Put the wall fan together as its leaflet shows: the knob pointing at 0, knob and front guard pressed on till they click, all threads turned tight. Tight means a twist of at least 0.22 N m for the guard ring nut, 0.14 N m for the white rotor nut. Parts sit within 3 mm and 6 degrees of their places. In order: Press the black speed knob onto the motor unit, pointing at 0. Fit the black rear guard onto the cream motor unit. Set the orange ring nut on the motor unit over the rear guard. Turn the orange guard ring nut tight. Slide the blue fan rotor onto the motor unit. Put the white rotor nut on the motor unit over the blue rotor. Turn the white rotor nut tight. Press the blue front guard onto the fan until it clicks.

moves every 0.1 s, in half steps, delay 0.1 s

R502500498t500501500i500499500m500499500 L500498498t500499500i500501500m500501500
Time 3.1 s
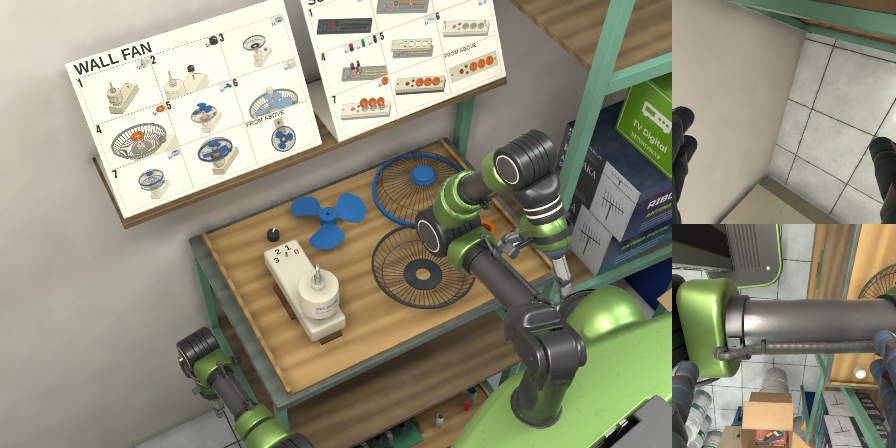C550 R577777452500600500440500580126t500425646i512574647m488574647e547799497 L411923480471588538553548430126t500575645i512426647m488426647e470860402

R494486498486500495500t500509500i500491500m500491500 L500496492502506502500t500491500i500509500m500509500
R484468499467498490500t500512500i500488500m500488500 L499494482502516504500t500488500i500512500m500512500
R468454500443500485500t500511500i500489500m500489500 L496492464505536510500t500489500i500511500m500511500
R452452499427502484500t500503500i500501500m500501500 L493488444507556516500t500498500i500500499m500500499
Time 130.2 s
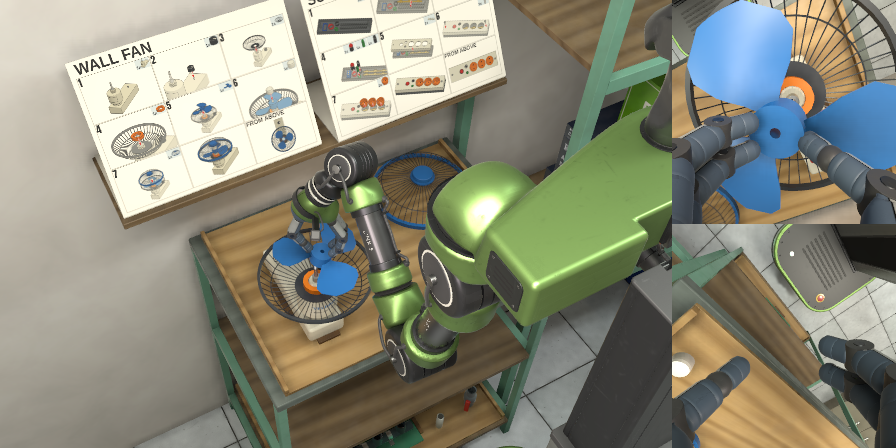C550 R611837497480598491493489401051t500465646i512534647m488534647e665787411 L482810494503600495400504506028t500519645i512473646m488475647e528802431

hold
hold
hold
hold
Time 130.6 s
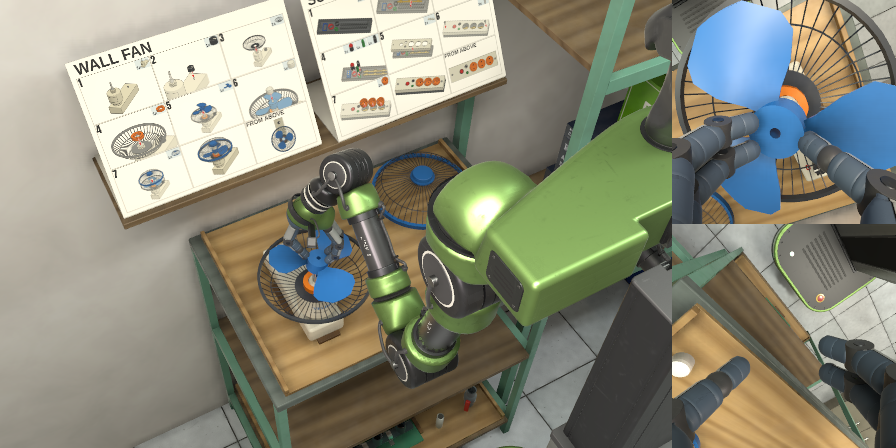C550 R612837497480598491493489401051t500465646i512534647m488534647e665787411 L481811492503600495400504505028t500519645i512473646m488475646e528802429

hold
L496498500501500490500t500492498m500507499
L490494501501500478500
L484492503500498470500
L484490503500498470500
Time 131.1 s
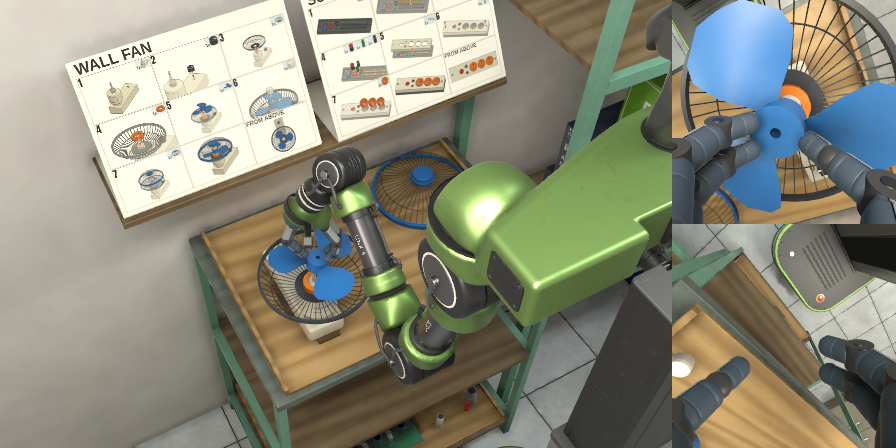C550 R612837497480598491493489401051t500465646i512534647m488534647e665787411 L481811492508600495401508506028t500519645i512473646m488475647e527802431

L488492501501498478500
hold
Lt500494499i500508498m500503499
hold
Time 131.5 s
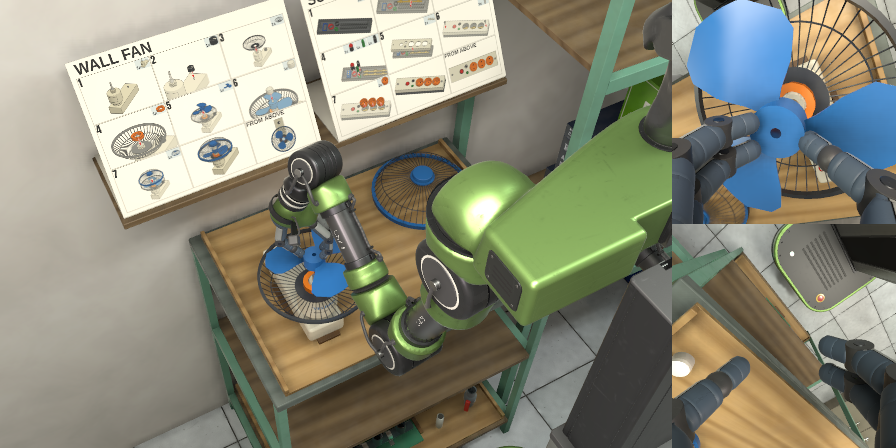C550 R611837497480598491493489401051t500465646i512534647m488534647e665787411 L479810493523597495403523504028t500520645i512473646m488475647e522800435

hold
Lt500494498
hold
L502500500
L502500500
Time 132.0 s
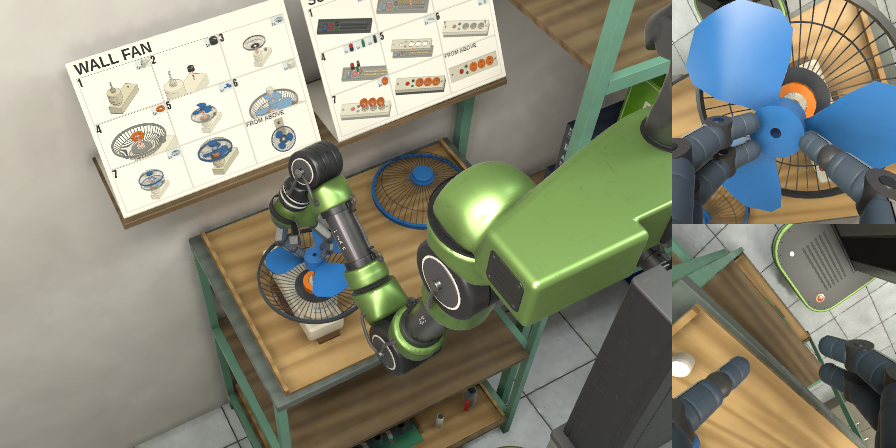C550 R612837497480598491493489401051t500465646i512534647m488534647e665787411 L479810493523597495403523504029t500520646i512473646m488475647e522800434

hold
hold
hold
L502498498502500500500
L500500496504500502500
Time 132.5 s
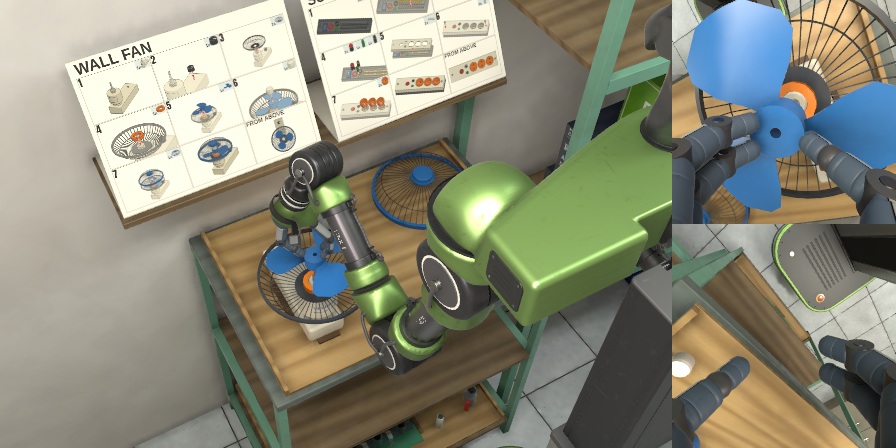C550 R611837497480598491493489401051t500465646i512534647m488534647e665787411 L479810493523597495403523505029t500520646i512473646m488475647e522800435

L500504496506500502500
L500508496
L502510498
L502510498
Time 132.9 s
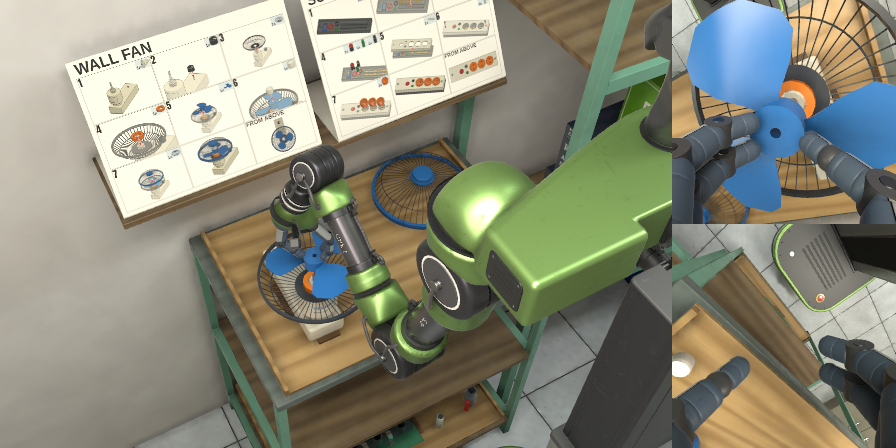C550 R611837497480598491493489401051t500465646i512534647m488534647e665787411 L479811493522598498403522505029t500520646i512473646m488475647e523801433

L502512498
L502512498
L500512498
L500512498
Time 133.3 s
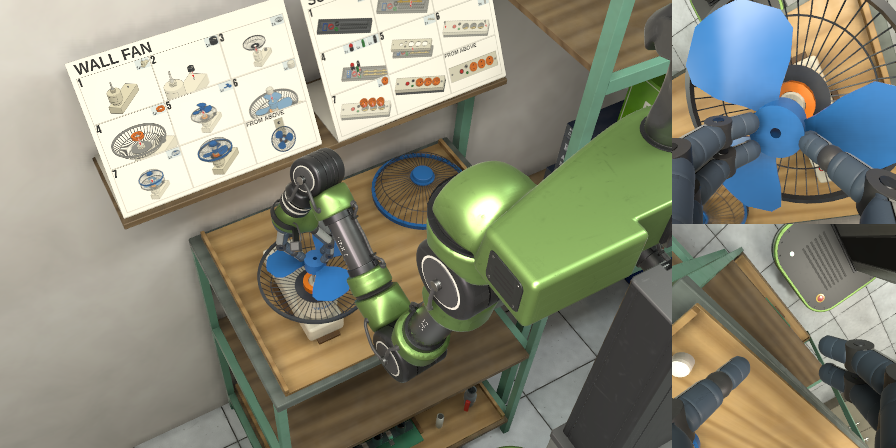C550 R611837497480598491493489401051t500465646i512534647m488534647e665787411 L479814493522598498403522505029t500520646i512473646m488475647e524801432

L500512498
L502512498
L502512498
L502512498
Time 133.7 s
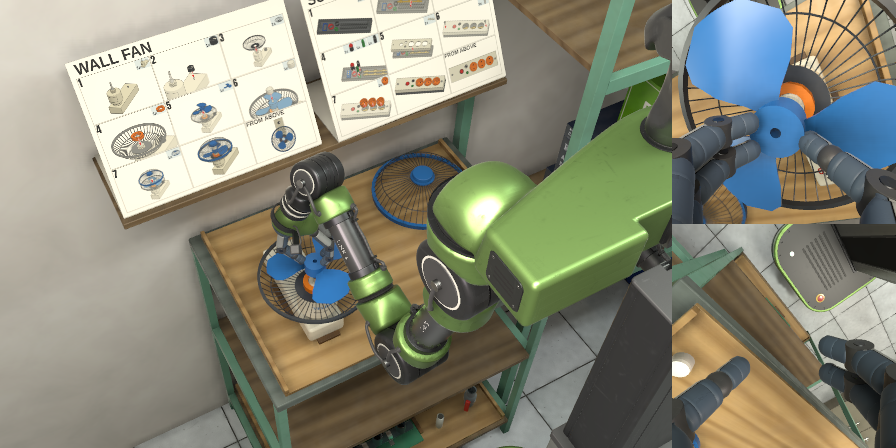C550 R612837497480598491493489401051t500465646i512534647m488534647e665787411 L479816493522598498403522505029t500520646i512473646m488475647e524801431

L500512498
L500510500
L500510500
L502510498t500493497i500506499m500505498
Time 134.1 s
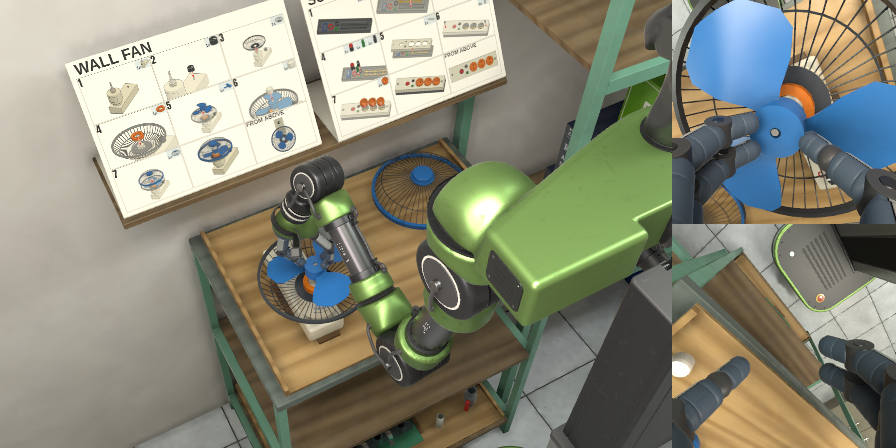C550 R611837497480598491493489401051t500465646i512534647m488534647e665787411 L479818493522598498403522505029t500520645i512473646m488475647e525802430

L502512498
L500512498
L500512500
L500512498
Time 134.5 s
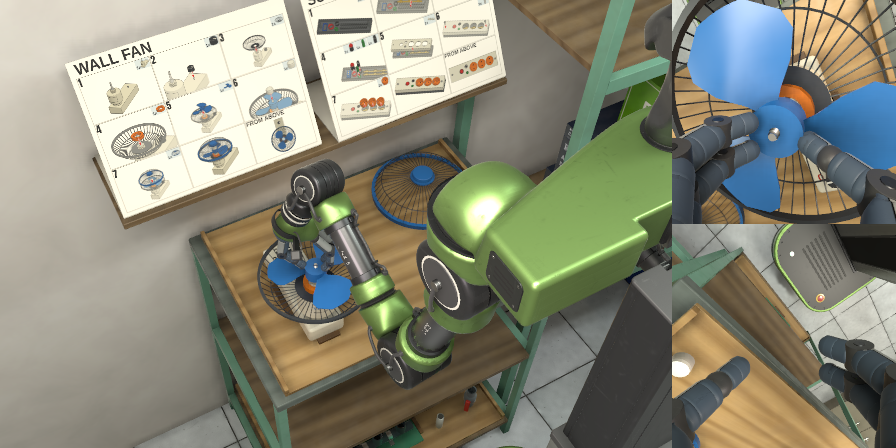C550 R611837497480598491493489401051t500465646i512534647m488534647e665787411 L479820493522598498403522505028t500519645i512472647m488475646e525802429

L502510498
L502506498
L502498498t500492498i500508498m500507498
hold
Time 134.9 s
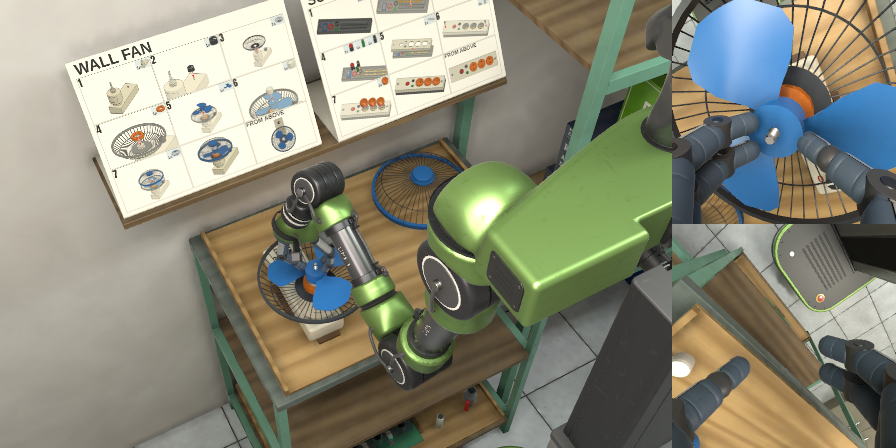C550 R612837497480598491493489401051t500465646i512534647m488534647e665787411 L479821493522598498402522505028t500519644i512472647m488475646e526802429

hold
hold
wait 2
Lt500495498i500505499m500504499
Lt500499500i500501500m500501500
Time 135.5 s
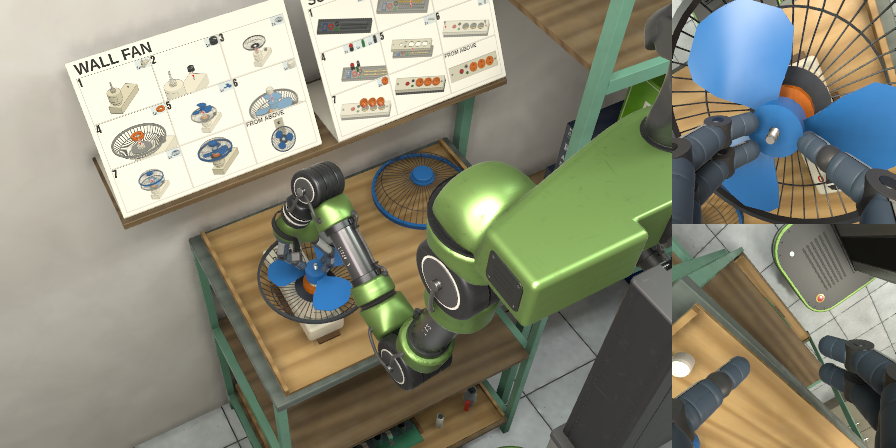C550 R611837497480598491493489401051t500465646i512534647m488534647e665787411 L479821493522598498403522505028t500518645i512472647m488475646e526802429

Lt500501500i500499500m500499500
Lt500503500i500497500m500497500
Lt500504500i500496500m500496500
Lt500504500i500495500m500496500
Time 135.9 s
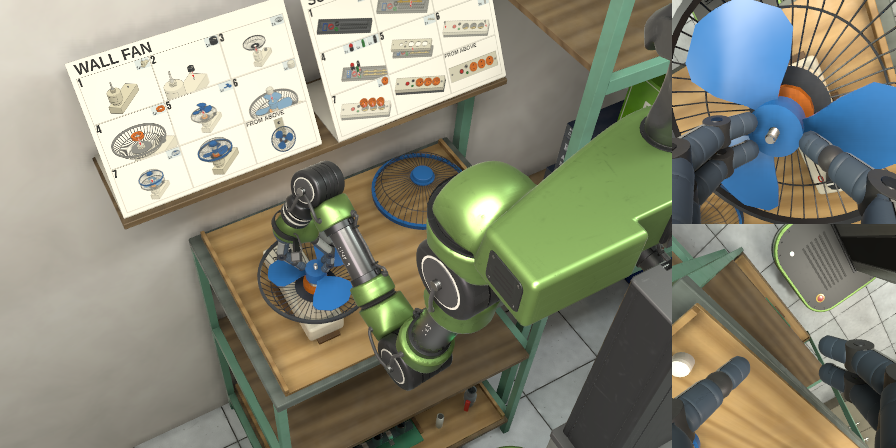C550 R611837497480598491493489401051t500465646i512534647m488534647e665787411 L479821493522598498403522505032t500521645i512471647m488473646e526802429

Lt500505500i500498500m500499500
Li500501500m500501500
R498502504t500502500i500499500m500499500 L500496498i500503500
R493510520502500498500t500507498i500494499m500495499 L500490498
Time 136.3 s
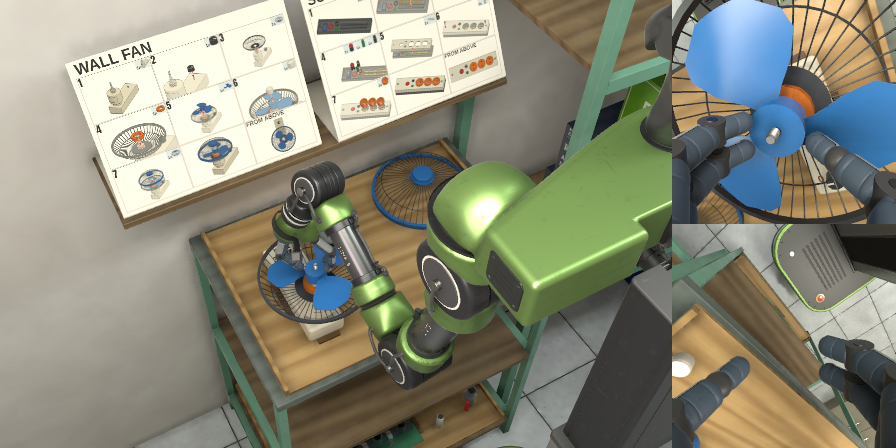C550 R612837497480598491493489401051t500465646i512534647m488534647e665787411 L479821493522598498403522505038t500525645i512468647m488471646e526802429

R483522545504498494500t500502500i500499500m500499500 L500480498
R469536580509496490500t500509498i500493499m500493499 L502466496t500503500
R456548610511496487500t500498500i500500501m500500501 L507458490i500501500
R447556629511498483500t500498500 L515460479502498500500
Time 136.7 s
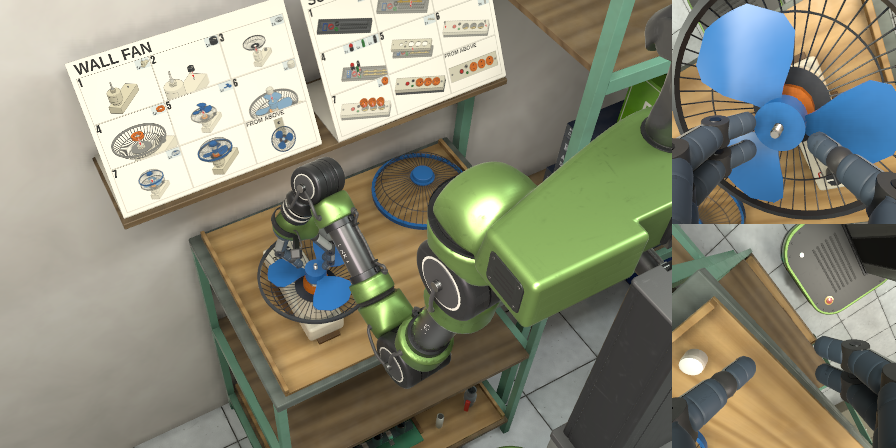C550 R608841506484598493494492400041t500472645i512530646m488530646e662791417 L479817493522598498402522505039t500527645i512471647m488472646e525802430

R444556635509498480500t500496501i500502500m500502500 L526472459504498500500t500507501i500495500m500494500
R447550629509498480500t500498501m500501500 L542484436506496500500
R454540610507498482500 L553494417508494500500
R467528578507500486500 L559500407508492500500
